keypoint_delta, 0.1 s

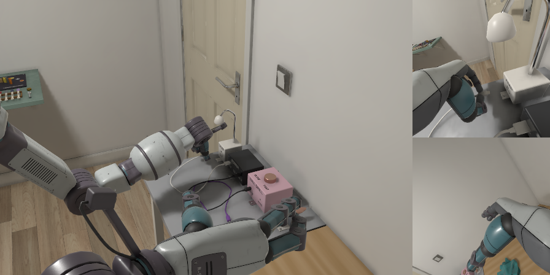R 42 382 453, 21 26 94, 98 -2 -21, 119, tips 21 -14 152, 30 130 154, 6 130 155. L -24 957 1444, 23 96 16, 48 3 -88, 0, tips 24 -44 133, 29 -71 136, 9 -56 79. Base. Camera 994, -1 51 86, 100 1 0

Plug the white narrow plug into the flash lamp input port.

R501501499t500500500 L502503500501500500501500500t502490495i501511494m500500499 B500500500
